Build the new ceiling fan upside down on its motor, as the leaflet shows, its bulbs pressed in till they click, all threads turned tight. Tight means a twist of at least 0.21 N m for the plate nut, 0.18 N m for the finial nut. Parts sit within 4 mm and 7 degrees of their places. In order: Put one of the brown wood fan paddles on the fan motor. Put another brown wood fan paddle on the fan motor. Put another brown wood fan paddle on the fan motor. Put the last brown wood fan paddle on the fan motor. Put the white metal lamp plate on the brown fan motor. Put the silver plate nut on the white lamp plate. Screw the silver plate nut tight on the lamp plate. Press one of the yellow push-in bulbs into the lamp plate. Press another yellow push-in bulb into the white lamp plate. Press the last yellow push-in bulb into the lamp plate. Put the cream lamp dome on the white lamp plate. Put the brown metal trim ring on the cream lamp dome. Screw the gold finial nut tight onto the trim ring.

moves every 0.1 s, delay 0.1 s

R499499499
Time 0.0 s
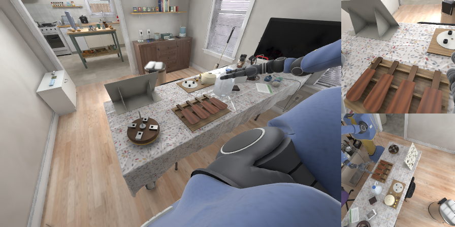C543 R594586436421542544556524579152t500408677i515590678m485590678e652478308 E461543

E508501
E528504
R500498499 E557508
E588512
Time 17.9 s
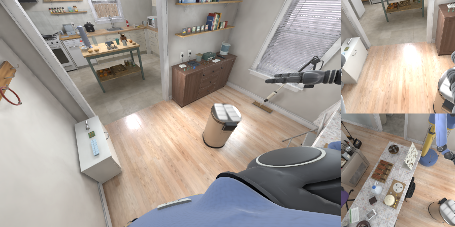C546 R649585402436542564577524560152t500408677i515590678m485590678e668477262 E477546

B549496442
B551496438
B553495436
B554495434
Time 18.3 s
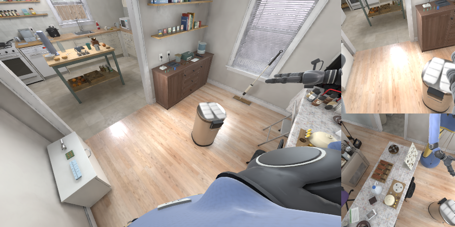C546 R649585402436542564577524560152t500408677i515590678m485590678e668477263 E477546

B557495431
B558495430
B560494427
B561494425
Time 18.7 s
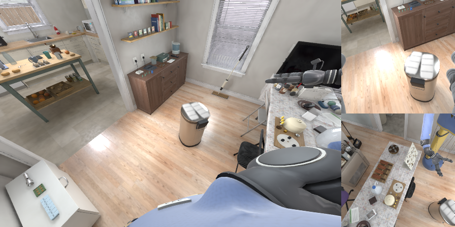C546 R649585402436542564576524560152t500408677i515590678m485590678e668477261 E477546

B563494424
B563493423
B565493421
B565494421
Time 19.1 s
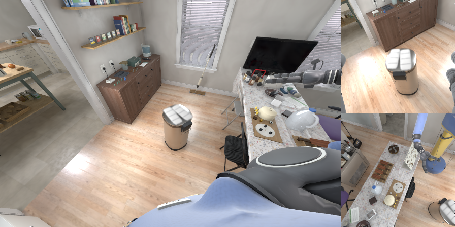C546 R649585402436542564577524560152t500408677i515590678m485590678e669477263 E477546

B565494421
B566493420
B566493419
B566493420
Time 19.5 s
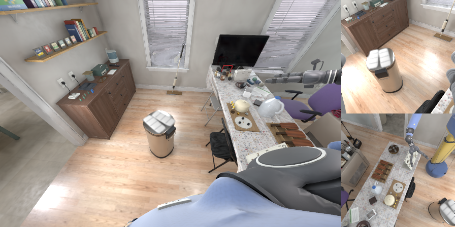C546 R649585402436542564577524560152t500408677i515590678m485590678e669477263 E477546

B566493421
B566493420
B564493421
B564494422
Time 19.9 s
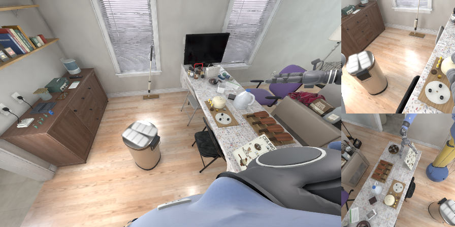C546 R649585402436542564577524560152t500408677i515590678m485590678e669477261 E477546

B563494423
B562494425
B561494426
B560494428
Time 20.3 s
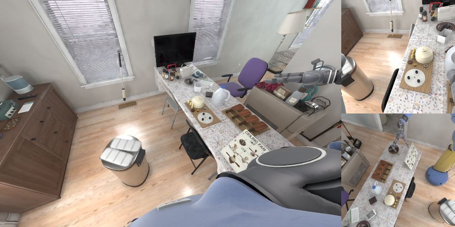C546 R649585402436542564577524560152t500408677i515590678m485590678e669477262 E477546

B558494429
B556495432
B555495434
B552495437
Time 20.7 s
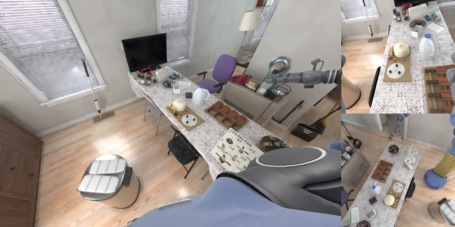C546 R649585402436543564577524560152t500408677i515590678m485590678e668477262 E477546

B550496439
B548496442
B546496444
B542497448
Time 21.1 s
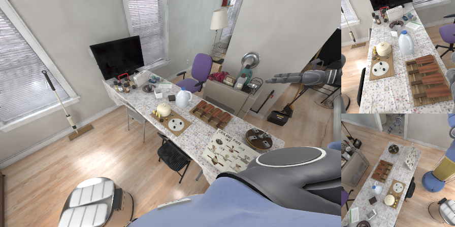C546 R649585402436542564577524560152t500408677i515590678m485590678e668477262 E477546

B540497451
B538497454
B535498458
B532498462
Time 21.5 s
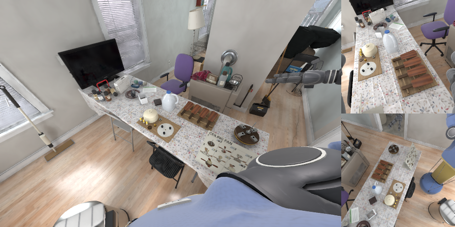C546 R649585402436542564577524560152t500408677i515590678m485590678e668477262 E477546

B529498465
B525498469
B522499473
B519499477
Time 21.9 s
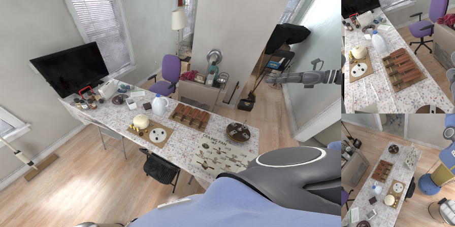C546 R649585402436543564577524560152t500408677i515590678m485590678e668477262 E477546

B516499481
B512499485
B509500489
B506500493
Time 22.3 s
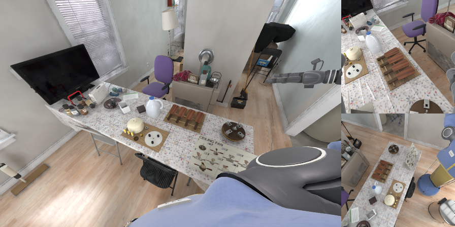C546 R649585402436543564577524560152t500408677i515590678m485590678e668476262 E477546

hold
hold
hold
hold
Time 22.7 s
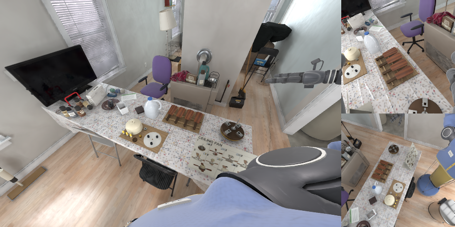C546 R649585402436543564577524560152t500408677i515590678m485590678e668476262 E477546

R499499499
R499501500500501500500
R499504502499502501500
R498508503498502502500e509515504
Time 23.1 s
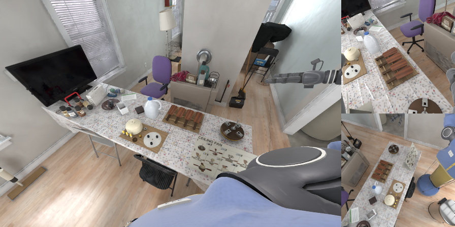C546 R649586402437542565577524559152t500408677i515590678m485590678e668477262 E477546

R498511503498503502500e511518503
R499513504497504503500e511519503
R498515505496504503500e511521505
R497519507496505504500e512523506
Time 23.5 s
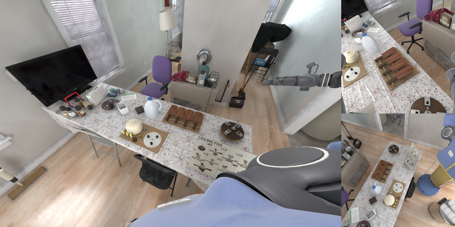C546 R649591404438543566578529555152t500408677i515590678m485590678e671481263 E477546

R496522508496506504500e513525507
R495525509495506504500e513526507
R493527510494506504500e513528509
R491530510493507505500e513530509
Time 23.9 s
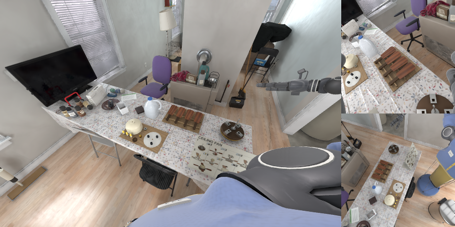C546 R647601408440543568580538546152t500408677i515590678m485590678e676490264 E477546

R489532511493507505500e513532510
R486534512492507505500e513534512
R484535512492508504500e511533514
R481537513491508504500e510535516
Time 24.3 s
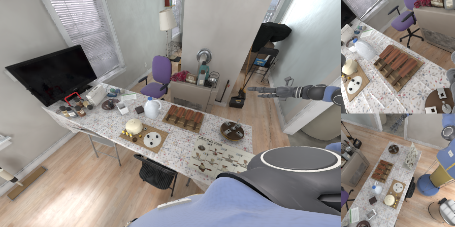C546 R643616413443546569580549533152t500408677i515590678m485590678e681503268 E477546

R478537513491507504500e509537519
R474537513491506504500e508537520
R472537513490506504500e506536523
R469536513490506503500e504536525
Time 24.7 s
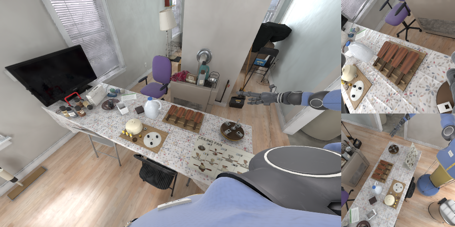C546 R634633420447551568579558518152t500408677i515590678m485590678e685517274 E477546

R466535513490506502500e503535524
R463534512490505501500e501536527
R461531512490504500500e499534528
R460529511490504499500e496531532
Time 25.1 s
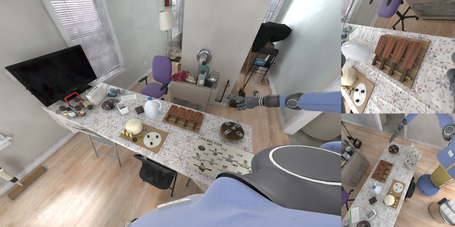C546 R620650426450559564577564502152t500408677i515590678m485590678e686533284 E477546

R459525511490504499500e494530533
R458522511491503498500e493528533
R458519510492502497500e490526535
R458516509493502496500e489523536
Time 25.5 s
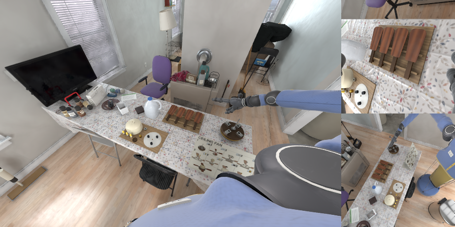C546 R602663431454568557578562489152t500408677i515590678m485590678e684546298 E477546

R459512508493502495500
R460508508494501495500
R462506508495501494500
R463503507496501494500
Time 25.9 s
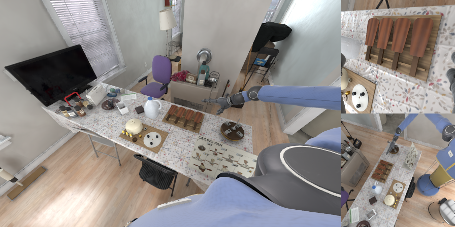C546 R585669435459576551581556481152t500408677i515590678m485590678e678554313 E477546

R467499506496501493500
R473497504496501493500e482505533
R479496502496502493500e482500530
R483496501495503492500e482499530
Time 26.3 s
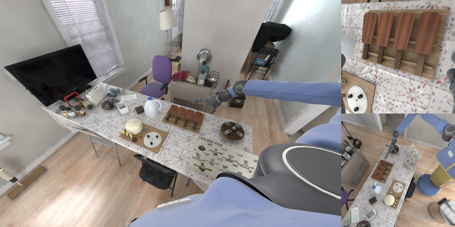C546 R572670438468582547585547477152t500408677i515590678m485590678e672559325 E477546

R486495500495503491500e480499530
R490492501497503491500
R493491500498503492500
R495490500498502493500
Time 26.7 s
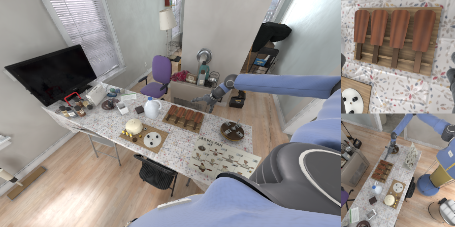C546 R567669438478588543589537471152t500408677i515590678m485590678e664558336 E477546

R496489501499502493500e486494518
R497489501499502493500
R497487502500502493500
R498488501500502493500
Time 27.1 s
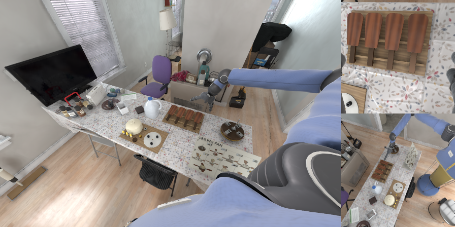C546 R565665440490590542591526467152t500408677i515590678m485590678e659556343 E477546

R498489502500502494500
R499490502500502495500e491495511
R499490501501501496500e492494508
R499491500501501497500e495495506
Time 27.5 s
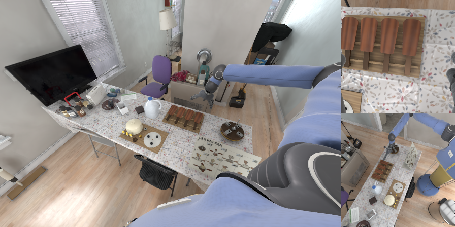C546 R565662441499591542592518465152t500408677i515590678m485590678e655555348 E477546

R500493500501501497500
R500493500
R499496499
R499497499500500499500
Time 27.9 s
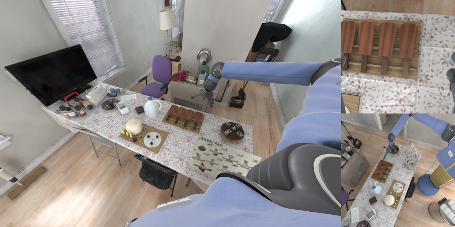C546 R566658442502590543592515464152t500408677i515590678m485590678e653552350 E477546

hold
hold
hold
hold
R499497497
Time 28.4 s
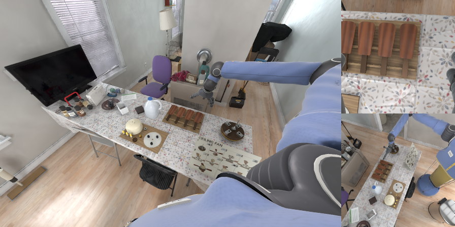C546 R566658442503590543592514464152t500408677i515590678m485590678e653552351 E477546

hold
R499497497
hold
hold
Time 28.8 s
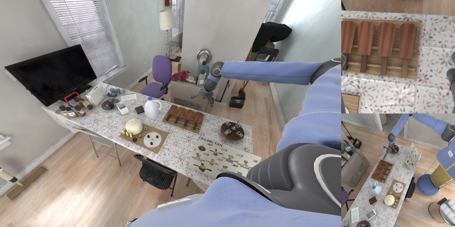C546 R565658441503590543592514464152t500408677i515590678m485590678e653552351 E477546

hold
R497503500499500500500t500508500i500492500m500492500
R495509501498500500500t500512500i500488500m500488500
R491518503495500501500t500511500i500489500m500489500
